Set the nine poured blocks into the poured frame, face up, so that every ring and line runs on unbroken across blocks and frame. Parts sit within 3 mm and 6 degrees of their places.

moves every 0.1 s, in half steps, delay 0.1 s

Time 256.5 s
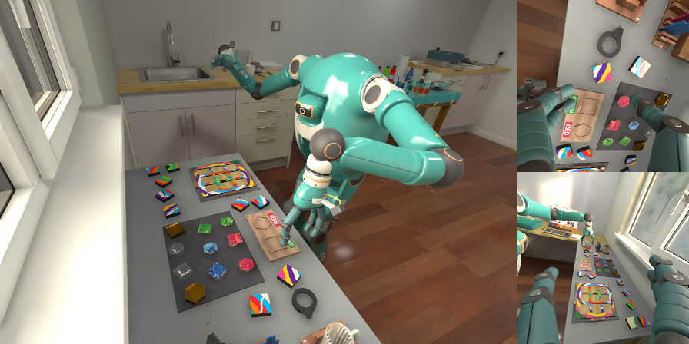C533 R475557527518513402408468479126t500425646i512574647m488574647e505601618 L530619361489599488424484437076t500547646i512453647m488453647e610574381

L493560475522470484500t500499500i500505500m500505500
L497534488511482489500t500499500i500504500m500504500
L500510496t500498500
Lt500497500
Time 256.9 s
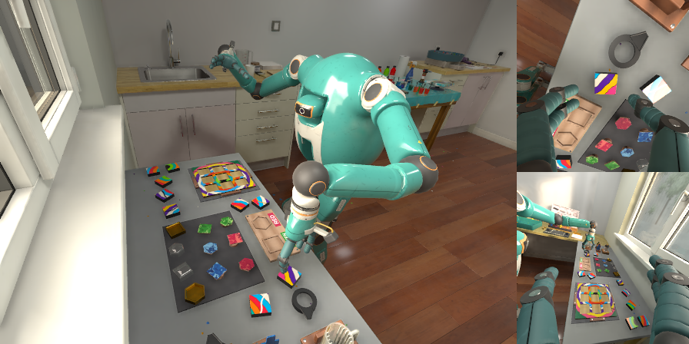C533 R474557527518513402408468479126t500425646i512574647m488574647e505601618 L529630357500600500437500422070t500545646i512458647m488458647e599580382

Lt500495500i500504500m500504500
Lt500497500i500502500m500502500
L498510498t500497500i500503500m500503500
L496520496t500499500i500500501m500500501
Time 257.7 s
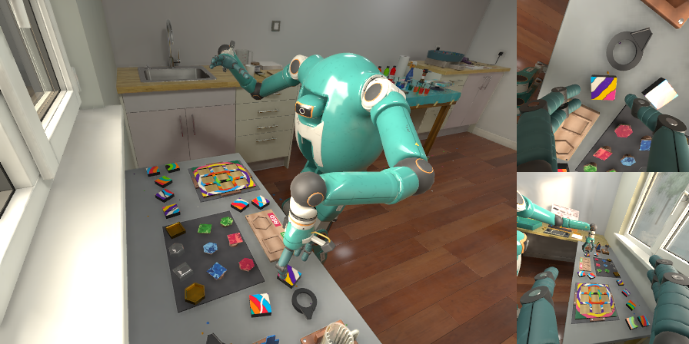C533 R475557527518513402408468479126t500425646i512574647m488574647e505601618 L528636356500600500436500423063t500541646i512460647m488460647e598583383

L498526500
L500520498
L500514500
L500510500
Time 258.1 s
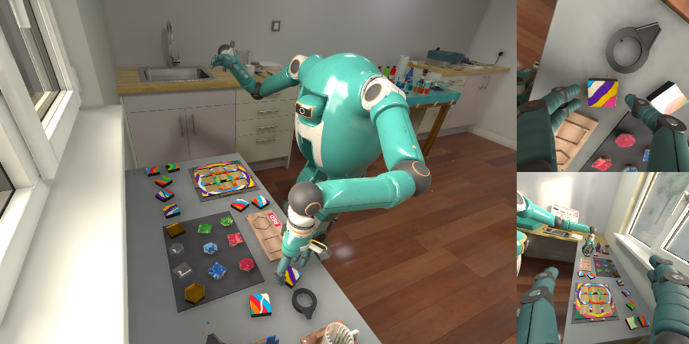C533 R475557527518513402408468479126t500425646i512574647m488574647e505601618 L528642355500600500436500423063t500541646i512460647m488460647e597585384

hold
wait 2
L500502500
L500504500
L500508500
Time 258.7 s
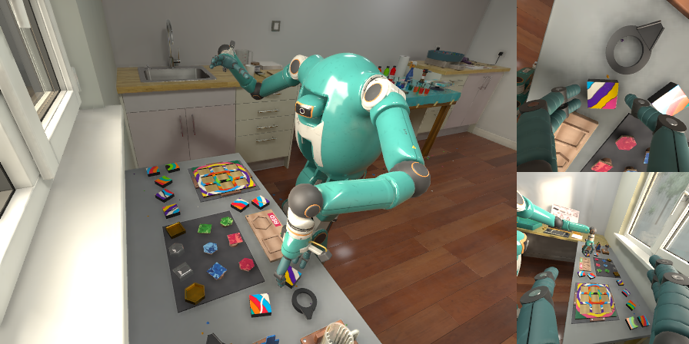C533 R475557527518513402408468479126t500425646i512574647m488574647e505601618 L528643355500600500436500423063t500541646i512460647m488460647e597586384

L500508500e502512504
L500508500
L500508500
L500506500
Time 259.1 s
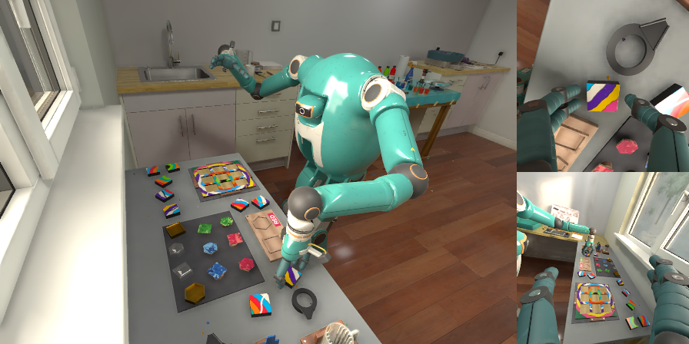C533 R475557527518513402408468479126t500425646i512574647m488574647e505601618 L528645356500600500436500423063t500541646i512460647m488460647e597588384

L500508500
L500508500
L498508500
L500508500
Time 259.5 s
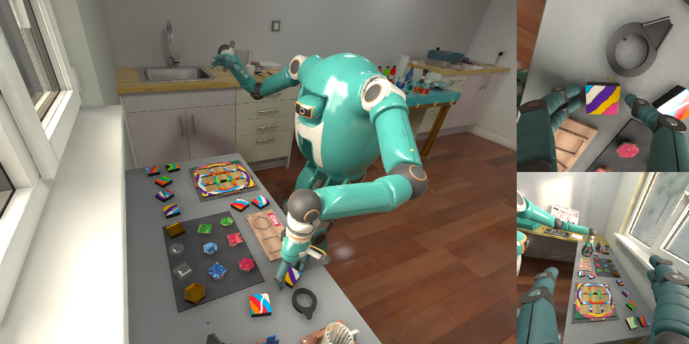C533 R475557527518513402408468479126t500425646i512574647m488574647e505601618 L528646356500600500436500423063t500541646i512460647m488460647e597588385

L500500500i500501500m500501500
hold
hold
hold
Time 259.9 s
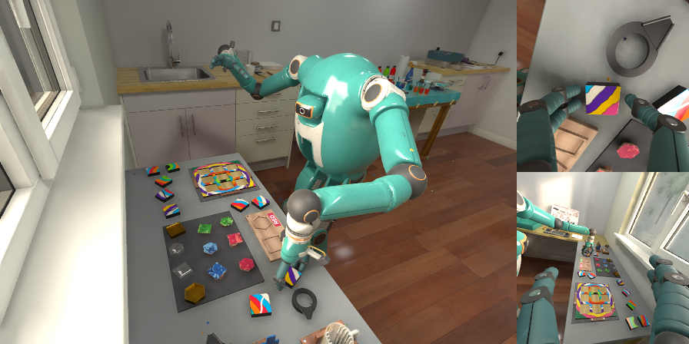C533 R475557527518513402408468479126t500425646i512574647m488574647e505602618 L528646356500600500436501423063t500541646i512460646m488460647e597588385

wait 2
L498498502t500492500i500508500m500508500
L496496504t500488500i500512500m500512500
Lt500488500i500512500m500512500
L500498502t500498500i500502500m500502500
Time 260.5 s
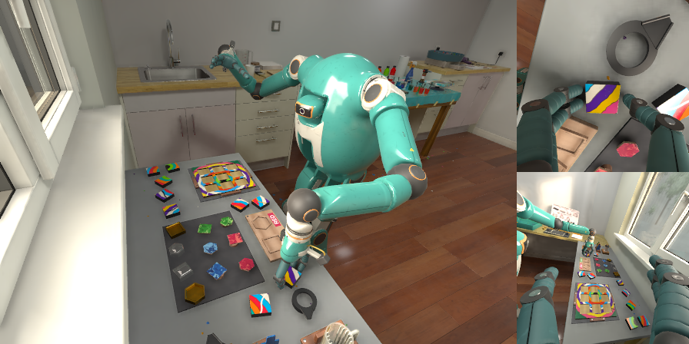C533 R475557527518513402408468479126t500425646i512574647m488574647e505601618 L528646356500600500436500423048t500533646i512468647m488468647e596588385

Lt500494498i500504499m500504499
Lt500490497i500507498m500507498
Lt500488497i500509498m500509498
Li500509498m500509498
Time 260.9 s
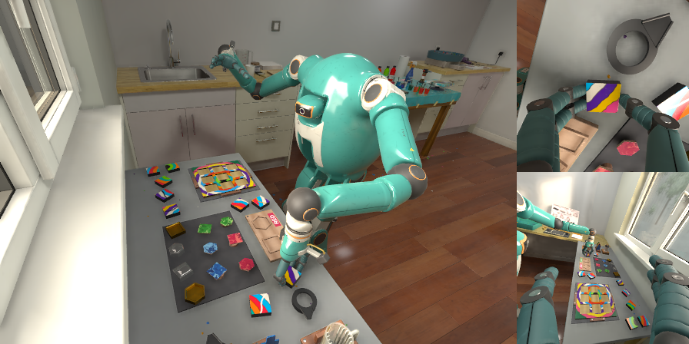C533 R475557527518513402408468479126t500425646i512574647m488574647e505601618 L528645356500600500436500423042t500530645i512470646m488470646e597588385

L500496500
L498472504500504502500
L494446513496510504500
L487438543489518509500
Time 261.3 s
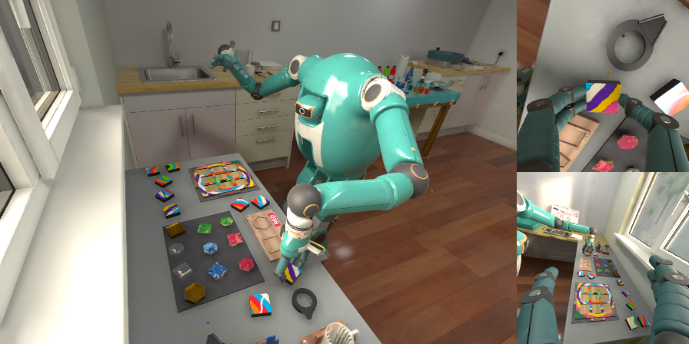C533 R475557527518513402408468479126t500425646i512574647m488574647e505601618 L527639357499600499433498425042t500530645i512471646m488471646e598585384

L480450572482526514500
L473468590476532519500
L471484595473534523500
L470494599471538525500e521522509
